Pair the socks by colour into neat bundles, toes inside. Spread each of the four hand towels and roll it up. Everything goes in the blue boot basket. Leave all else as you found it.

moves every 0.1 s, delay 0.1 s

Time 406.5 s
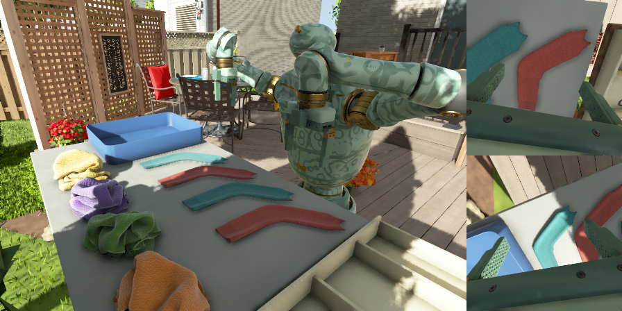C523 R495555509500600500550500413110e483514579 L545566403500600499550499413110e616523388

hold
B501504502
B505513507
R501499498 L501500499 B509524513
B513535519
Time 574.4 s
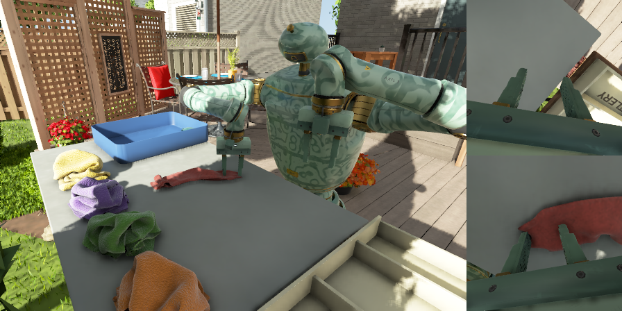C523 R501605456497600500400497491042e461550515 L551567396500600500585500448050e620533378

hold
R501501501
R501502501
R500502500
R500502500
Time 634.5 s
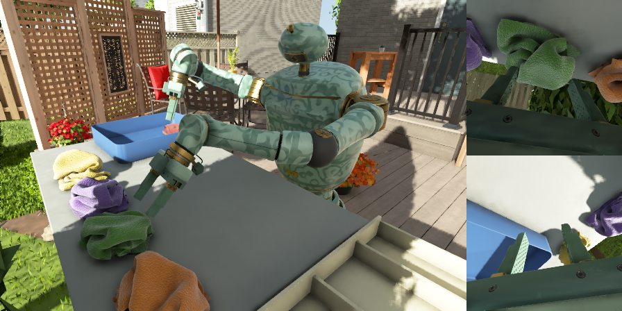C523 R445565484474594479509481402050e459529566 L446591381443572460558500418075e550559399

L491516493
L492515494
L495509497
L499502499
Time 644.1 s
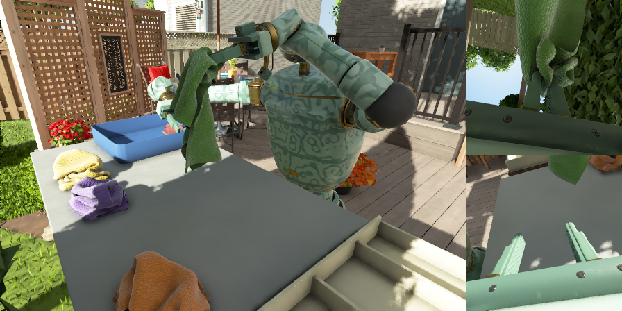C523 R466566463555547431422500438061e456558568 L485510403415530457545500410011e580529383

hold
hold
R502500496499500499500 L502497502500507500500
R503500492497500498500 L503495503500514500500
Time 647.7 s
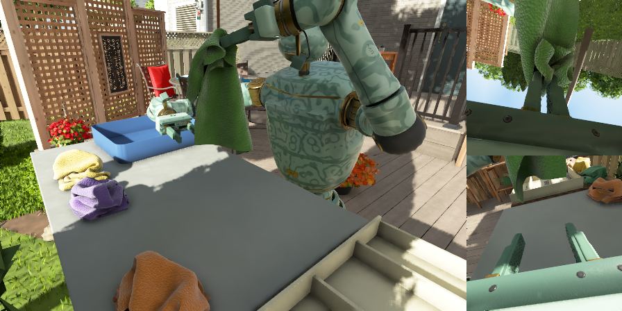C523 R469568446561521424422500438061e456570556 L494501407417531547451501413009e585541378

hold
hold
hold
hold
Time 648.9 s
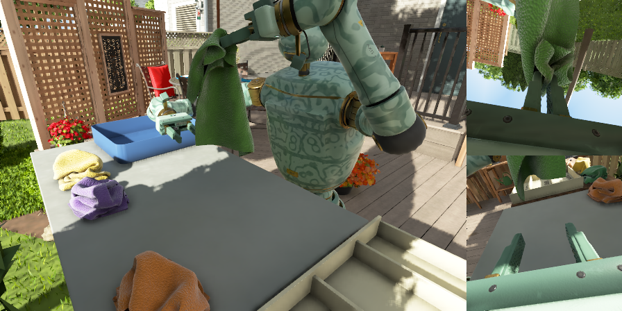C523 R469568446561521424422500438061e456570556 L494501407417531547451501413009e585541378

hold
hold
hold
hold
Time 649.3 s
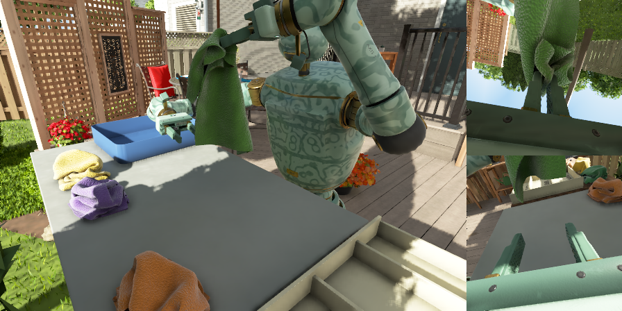C523 R469568446561521424422500438061e456570556 L494501407417531547451501413009e585541378

hold
hold
hold
R514496495502500501497
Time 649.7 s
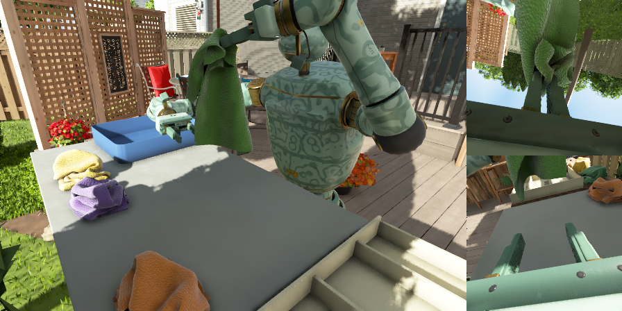C523 R469568446561521424422500438061e456570556 L494501407417531547451501413009e585541378

R526492489504500503500
R530489487505500505497
R530489487506500505495
R530490488506500504500
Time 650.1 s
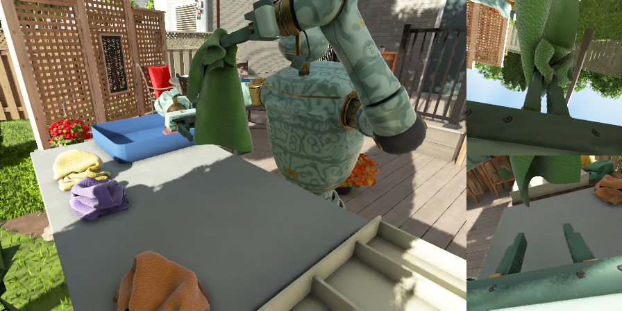C523 R481564441560530426422500438053e455565552 L494501407417531547451501413009e585541378

R530490488505500504497
R530490488505500504500
R529491487505500504500
R524498485
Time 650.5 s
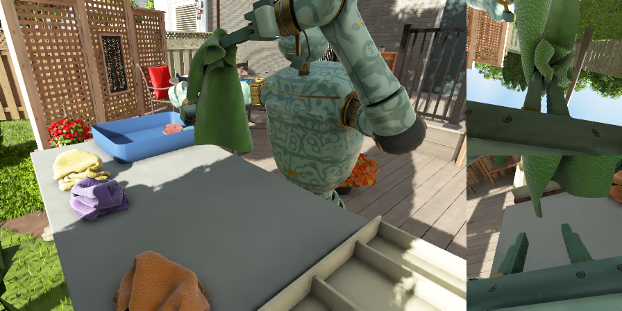C523 R495560435558540429422501437050e454557544 L494501407417531547451501413009e585541378

R519505483
R516508483
R516508482500500500496
R516508482
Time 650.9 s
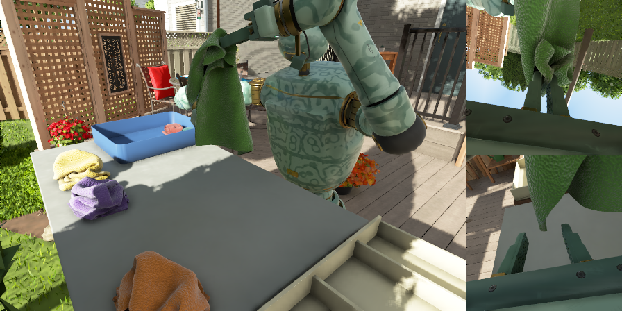C523 R502564427558541429422501437046e455557535 L494501407417531547451501413009e585541378

R516508482e503498482
R516508483
R515507484
R510504490
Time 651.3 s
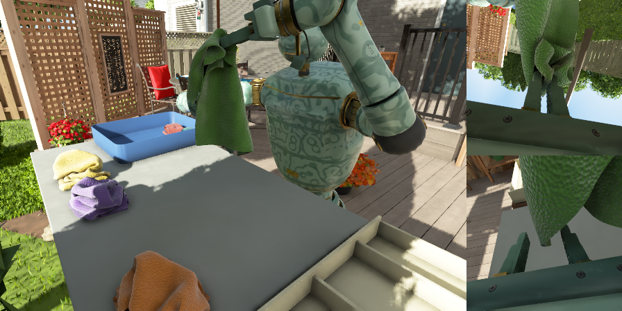C523 R509567419558541429422501437046e456557526 L494501407417531547451501413009e585541378

hold
hold
hold
hold
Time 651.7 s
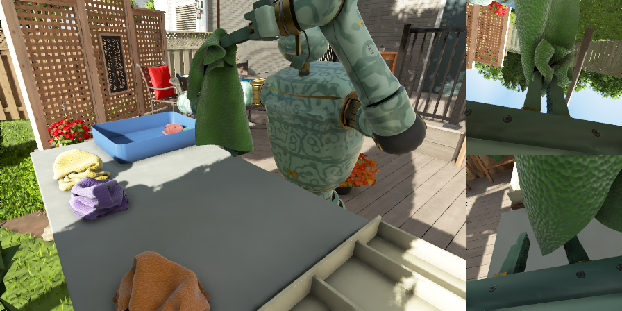C523 R510568418557540429422501437046e457557526 L494501407417531547451501413009e585541378

hold
hold
hold
hold
hold
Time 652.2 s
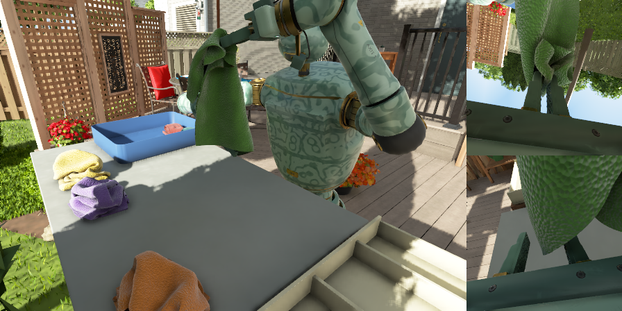C523 R510568418557540429422501437046e457557526 L494501407417531547451501413009e585541378

hold
hold
R501501499500501501491
R502502499500501501483
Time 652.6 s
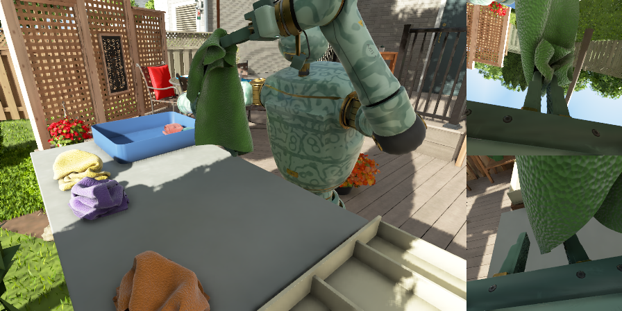C523 R510568418557541429422500438039e457557525 L494501407417531547451501413009e585541378

R502502499
R502503498499500500491
R502503498
R502502499
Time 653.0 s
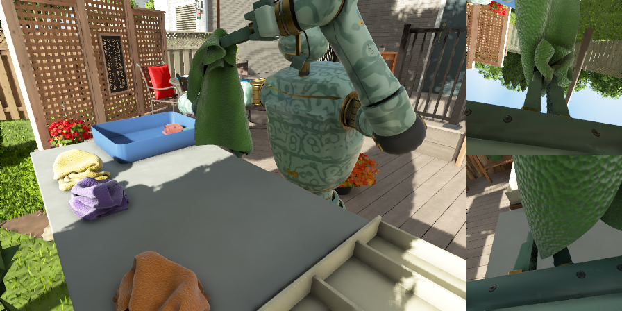C523 R511569417557540428421500438020e457558525 L494501407417531547451501413009e585541378

R501501500500500501500
hold
hold
R501499500500500500490
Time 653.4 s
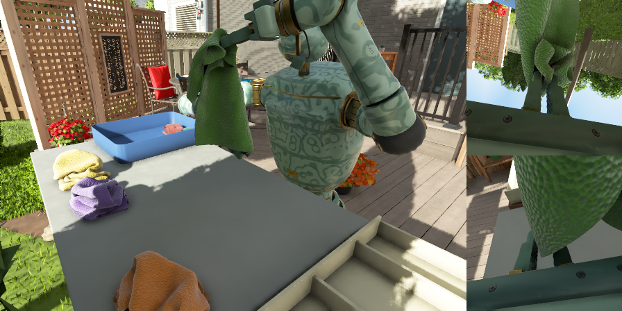C523 R511570417556541428422499438020e457558525 L494501407417531547451501413009e585541378

hold
hold
R500499501500500500495
R500499501500500500495
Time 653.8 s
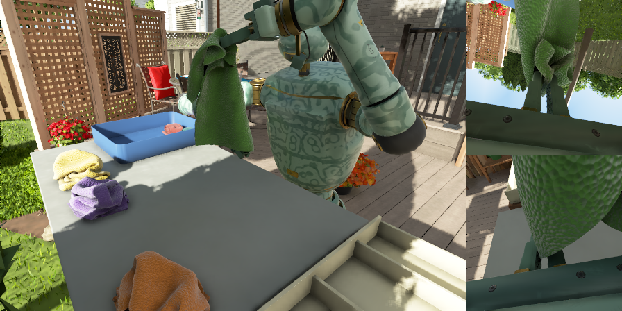C523 R511570417556541428422499438004e457558524 L494501407417531547451501413009e585541378

hold
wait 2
R501500501500500500490
hold
hold
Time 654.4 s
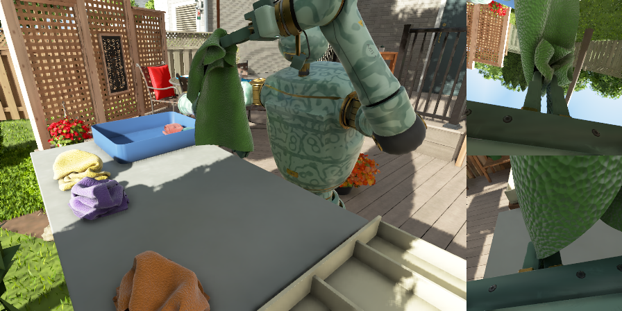C523 R511570417556541428422499438003e457558525 L494501407417531547451501413009e585541378

R500499500
hold
hold
hold
R494485507500501501500 L507506494499500498500
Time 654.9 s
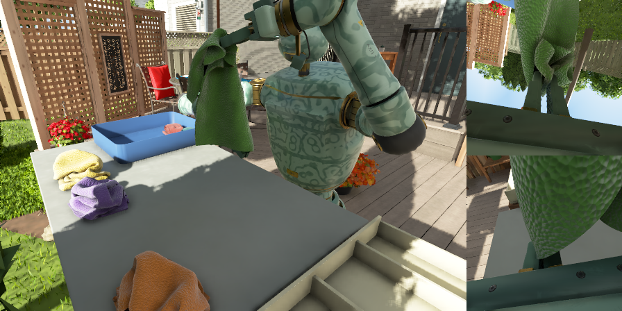C523 R511570417556541428422499438003e457558524 L494501407417531547451501413009e585541378

R487471514500502501500 L513512488498499497500
R486466516500502501500 L515513486497499496500
R485466516500502501500 L514513486497499496500
R485466516500502502500 L514514486498499496500
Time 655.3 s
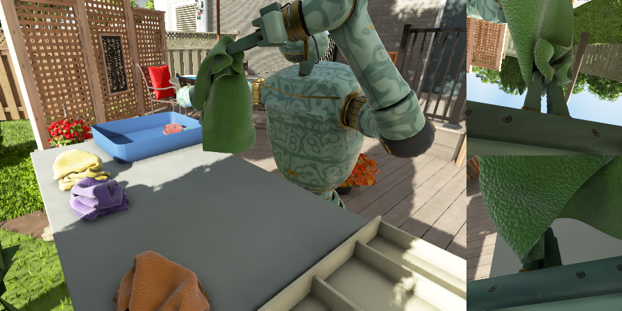C523 R505558422554542427420498440003e455550531 L499506402418536545452500412009e591543376

R485466516500502502500 L515513486498499496500
R486467515501503501500 L515513486497499495500
R485466515501503501500 L513514487497499495500
R489466510500502502500 L509518493498499496500
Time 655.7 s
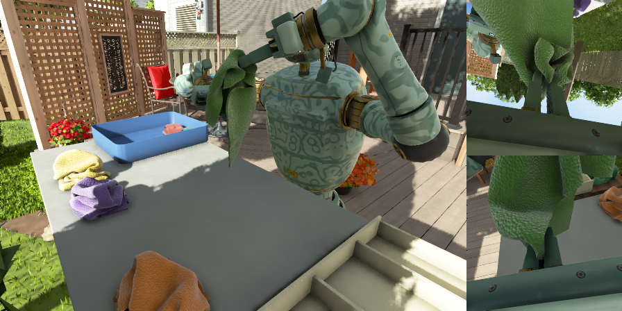C523 R499544429550543425418497443003e454542538 L505512395420543542454500411009e597545375

R493466505500502502500 L504524498498499496500
R494466502500503502500 L502526500498499496500
R494465502500503502500 L502525501498499495500
R494465503500503501500 L502525501498499495500
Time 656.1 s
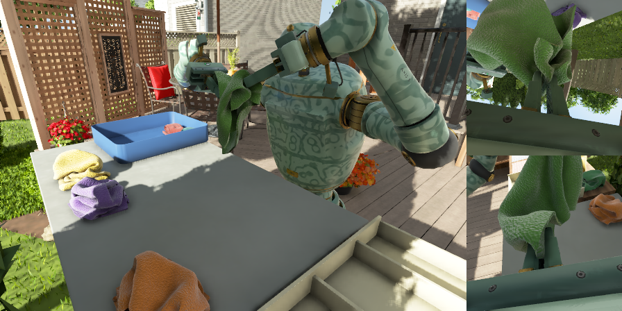C523 R495529431546545423416494446003e456534538 L507523394422548539455500410009e601549375

R494466503499503501500 L502526501498499496500
R494466503499503502500 L502526501498499496500
R494467503500503502500 L502524501498499496511
R497476502500502502500 L502516501
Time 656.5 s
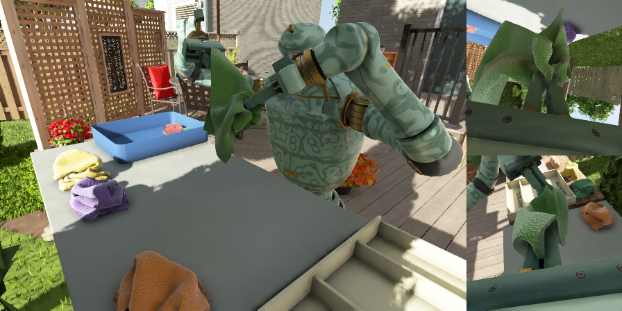C523 R492514433542546422414492450003e458525537 L507534394424555536457500410010e604553375

R499487501499502501500 L501507501499500499520
R499492500 L500503500
R500491500499501501500 L500503500500500500520
R501491500499502501500 L501503500
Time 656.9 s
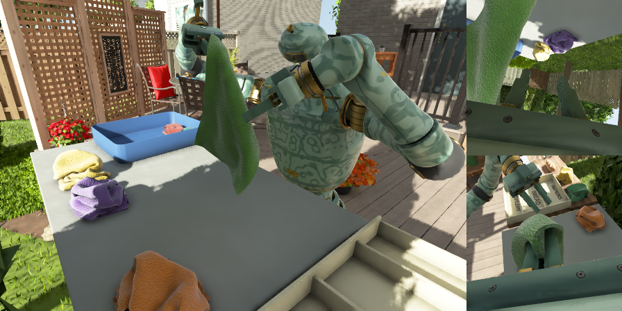C523 R491508433539546420413491452003e459522536 L508538394425556535457499410054e605554375

R500491500 L503503500
R498485501499502501500 L512503497
R496479501 L523503492500501500500
R496477501500502501500 L529502490500502500500
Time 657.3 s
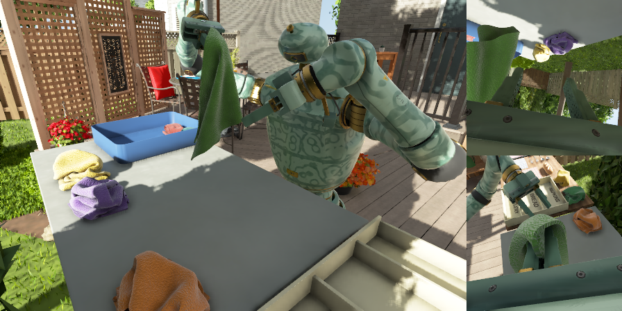C523 R490503433537546419412489454003e461519536 L511540393425556535457499410060e611555375

R495477501499503501500e508483499 L529503490500502499500
R494477501499503501500 L529504491500502499500
R495478501499502501500 L527503492500502500500
R497486501 L517501495
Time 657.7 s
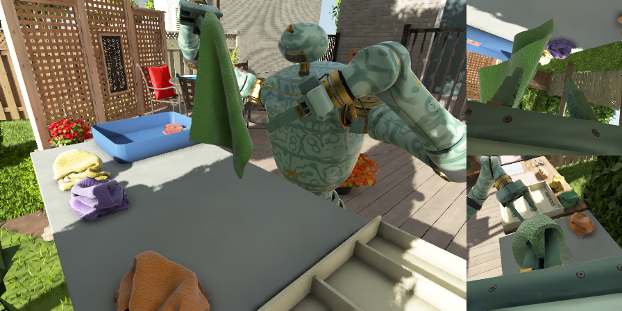C523 R488493433534545418411488457003e465512535 L524541388426556537455500411060e623556376

hold
L500500500
hold
hold
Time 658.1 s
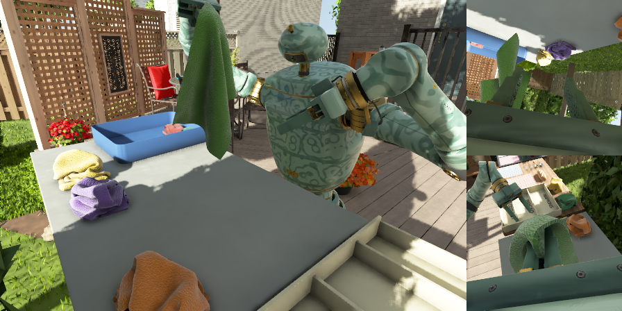C523 R487491433533545417410488457003e465512535 L526542387426556538454500411060e624555377

R501499500
hold
hold
hold
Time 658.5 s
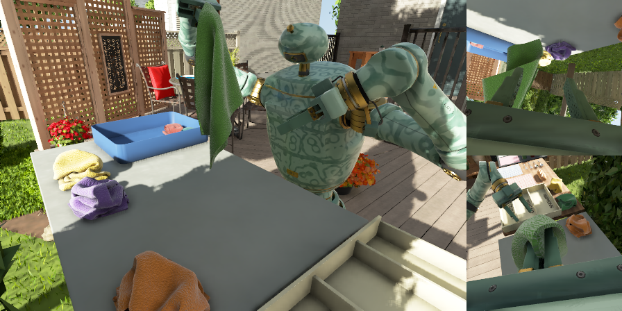C523 R487491433533545417410488457003e465512534 L527542387426556538454500411060e624555377

hold
hold
hold
hold
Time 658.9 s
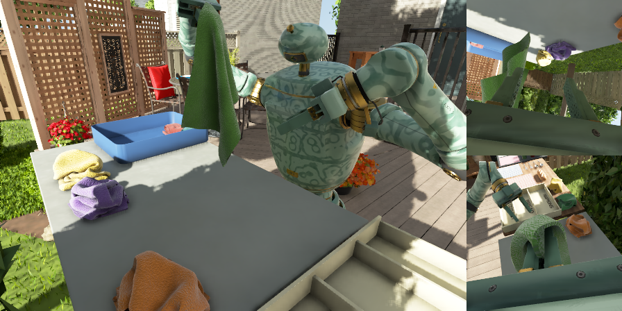C523 R487491433533545417410488457003e465512534 L527542387426556538454500411060e624555377

hold
hold
hold
hold
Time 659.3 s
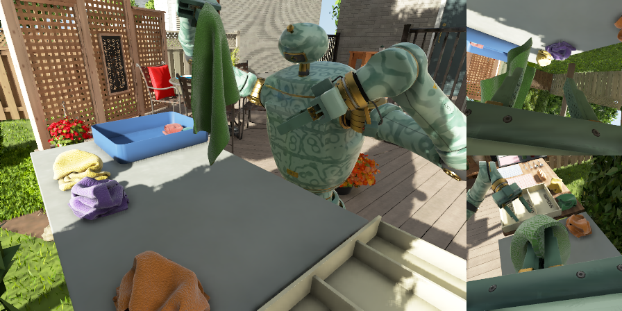C523 R487491433533545417410488457003e465512534 L527542387426556538454500411060e624555377

hold
hold
hold
hold
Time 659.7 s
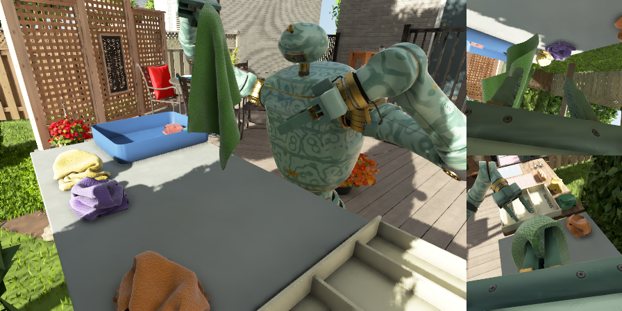C523 R487491433533545417410488457003e465512534 L527542387426556538454500411060e624555377

hold
hold
hold
hold
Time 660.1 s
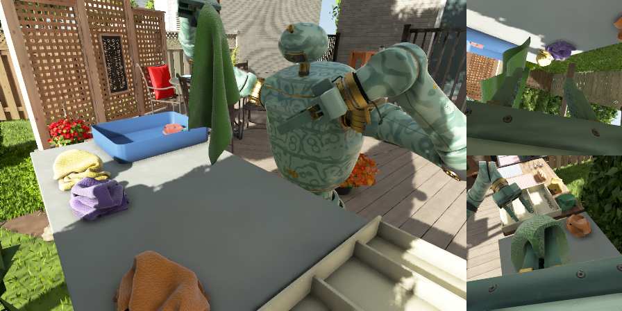C523 R487491433533545417410488457003e465512534 L527542387426556538454500411060e624555377

hold
hold
hold
hold
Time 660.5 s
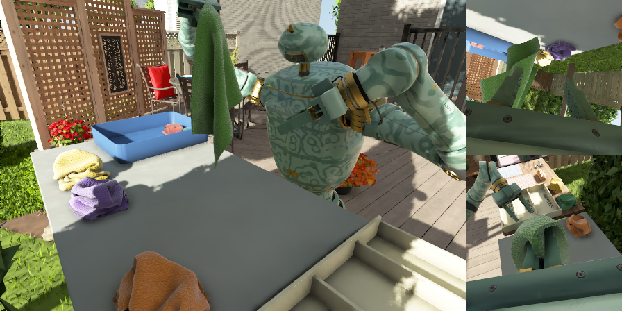C523 R487491433533545417410488457003e465512534 L527542387426556538454500411060e624555377

hold
hold
hold
hold
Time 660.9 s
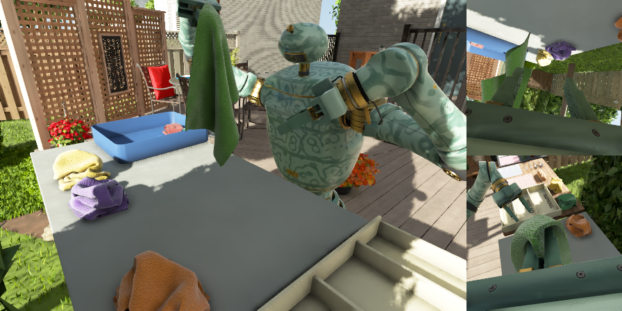C523 R487491433533545417410488457003e465512534 L527542387426556538454500411060e624555377

hold
hold
hold
hold
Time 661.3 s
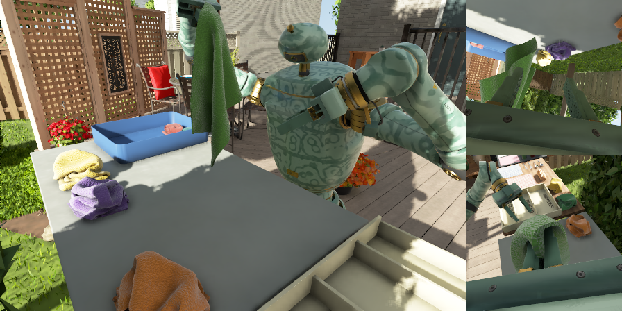C523 R487491433533545417410488457003e465512534 L527542387426556538454500411060e624555377

R499499498500506500500
R498500496500513500500
R498500496500515500500
R498500496500514500500
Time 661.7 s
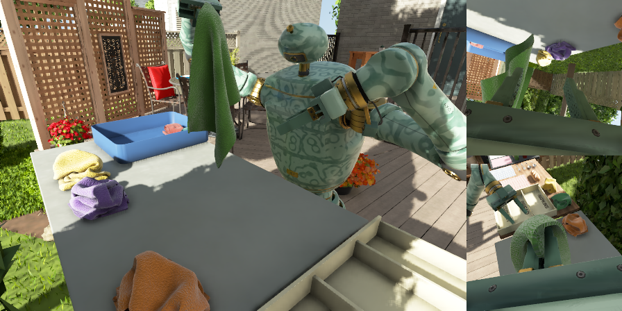C523 R487491431523545414406488468003e466509536 L527542387426556538454500411060e624555377

R497500496499514500500
R497500496499515501500
R497499497500514501500
R498499497500514500500
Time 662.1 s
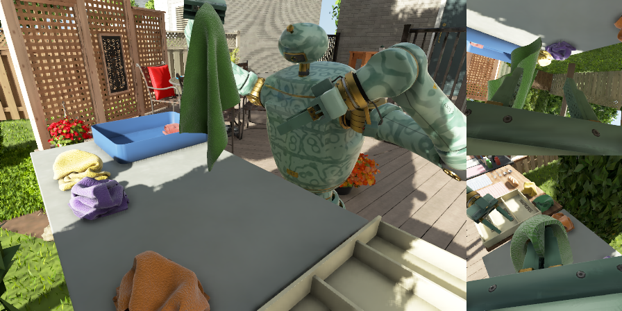C523 R485492429504545411401488489003e469505538 L527542387426556538454500411060e624555377

R498500497500515500500
R497501497500515500500
R497500497500514500500
R497500497500514500500
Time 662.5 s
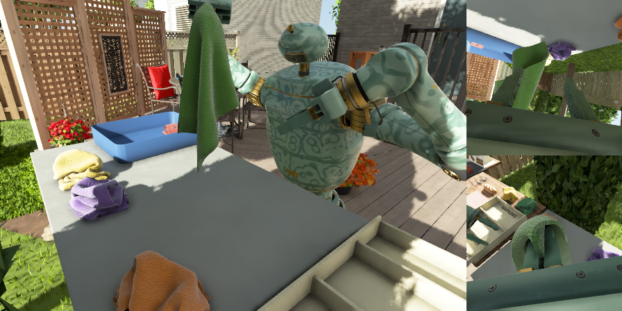C523 R484492427485545412401488511003e473499537 L527542387426556538454500411060e624555377

R498500497500515501500
R498500497500515501500
R498500498500514500500e511492489
R497500498500514500500e508496485
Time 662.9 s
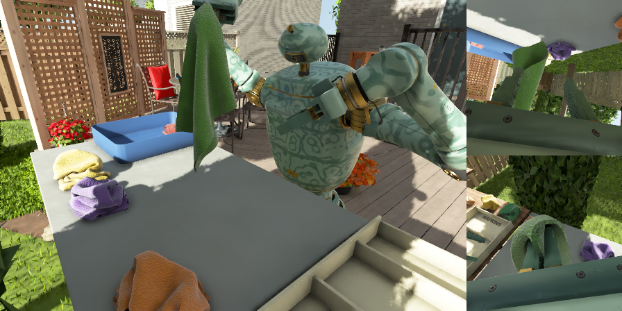C523 R482493426466545417406487532003e479494534 L527542387426556538454500411060e624555377

R497501498500515500500
R498500498500515500500e513493486
R499500498500514500500
R499500498500513500500e512496484
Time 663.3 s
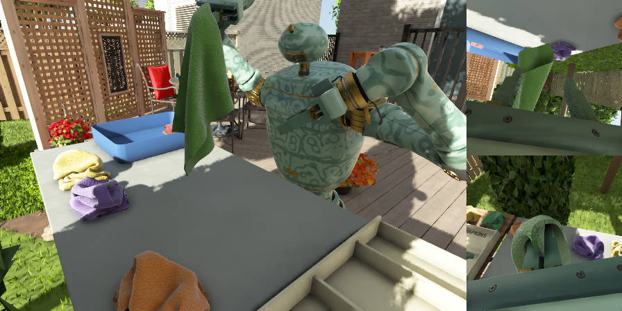C523 R481493425450545427415488551003e484492528 L527542387426556538454500411060e624555377

R499499500500509501500
R500500501
hold
hold
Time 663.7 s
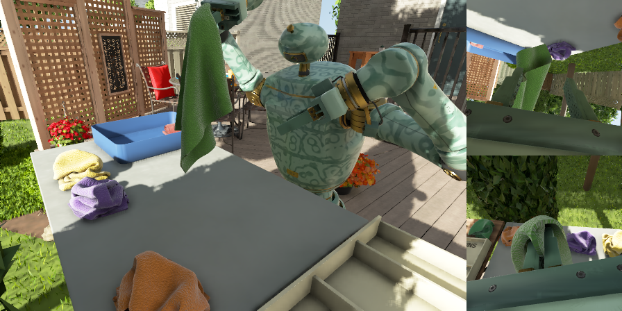C523 R480493424442545432421488560003e486491525 L527542387426556538454500411060e624555377

hold
hold
hold
hold
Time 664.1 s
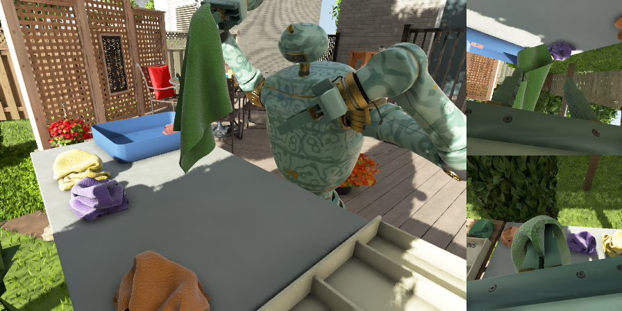C523 R480493424442545432421488560003e486491525 L527542387426556538454500411060e624555377

hold
hold
hold
hold
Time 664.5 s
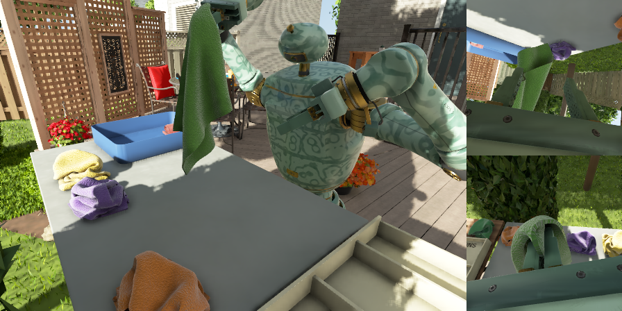C523 R480493424442545432421488560003e486491525 L527542387426556538454500411060e624555377

hold
hold
hold
hold
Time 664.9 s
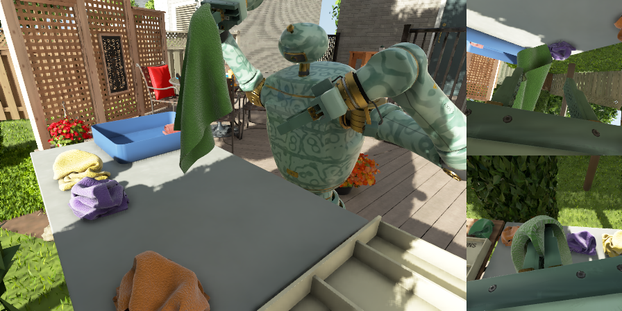C523 R480493424442545432421488560003e486491525 L527542387426556538454500411060e624555377

hold
hold
hold
hold
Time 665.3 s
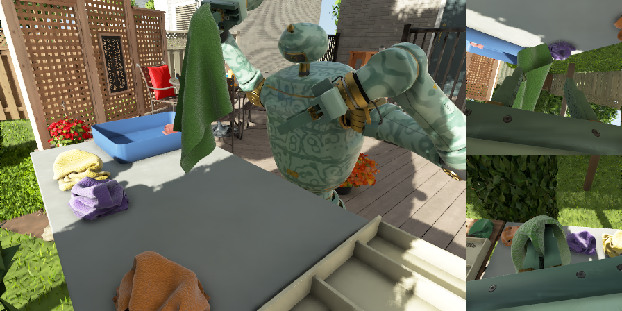C523 R480493424442545432421488560003e486491525 L527542387426556538454500411060e624555377

hold
hold
hold
hold
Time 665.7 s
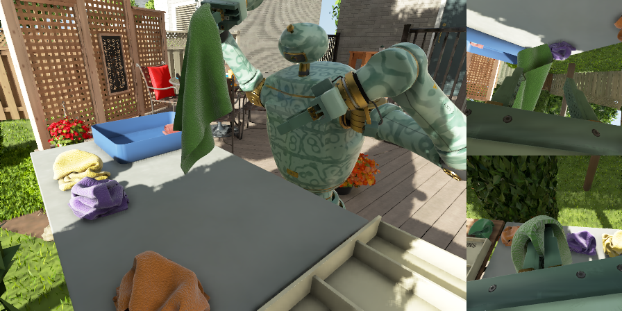C523 R480493424442545432421488560003e486491525 L527542387426556538454500411060e624555377

hold
hold
hold
hold
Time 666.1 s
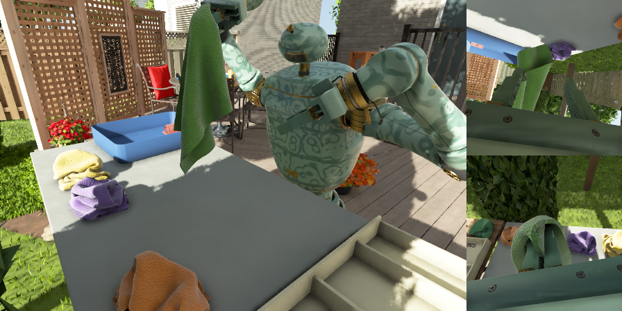C523 R480493424442545432421488560003e486491525 L527542387426556538454500411060e624555377

L500499503
L498497512500496501500
L497495522501492502500
L497493527501490503500
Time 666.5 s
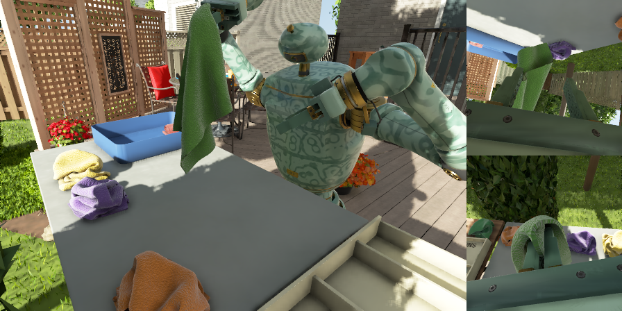C523 R480493424442545432421488560003e486491525 L526541390424555535458500409060e626555377

L496493528501489504500
L496494527501490504500
L496494526501490504500
L496493526501490504500
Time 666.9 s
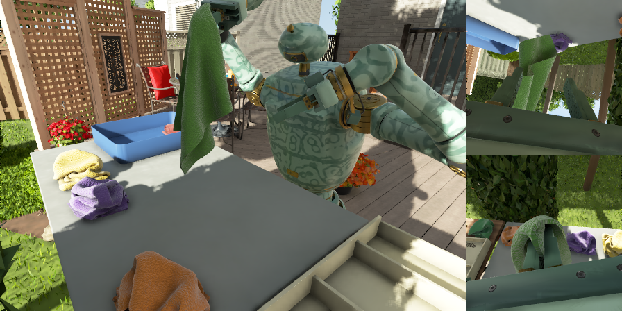C523 R480493424442545432421488560003e486491525 L524538402417551523473499404060e627553377

L497493525501491503500
L499496516501495502500
hold
hold
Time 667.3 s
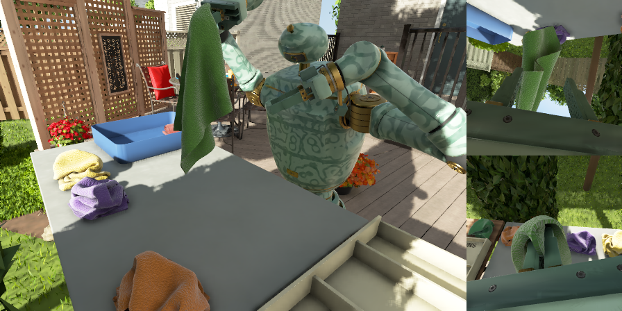C523 R480493424442545432421488560003e486491525 L523536410413547514484500401060e625552377

L500499500
hold
hold
hold
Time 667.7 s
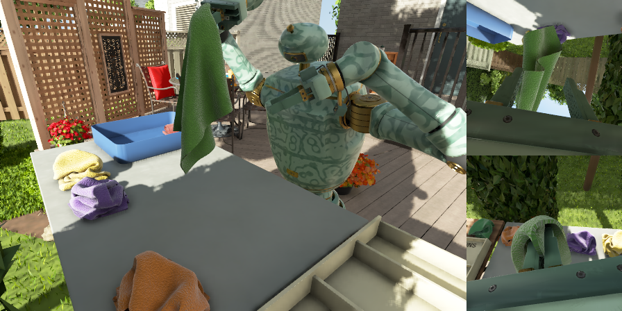C523 R480493424442545432421488560003e486491525 L523536410413547515483500401060e625552377

hold
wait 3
R500500501496501493500
R500500501493502487500
R500500502492503485500
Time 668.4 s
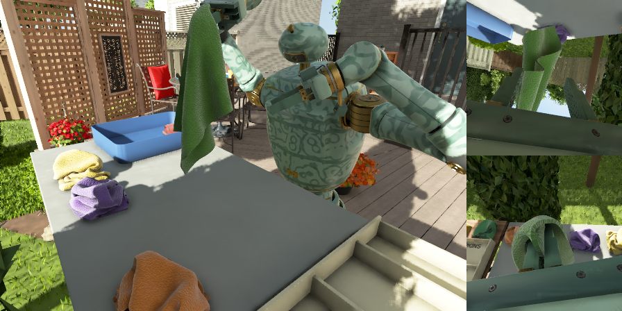C523 R480493424446547431421499561003e484493525 L523536410413547515483500401060e625552377

R500500502492503485500
R500500502492502485500
R500500502492502485500
R500500502492503485500
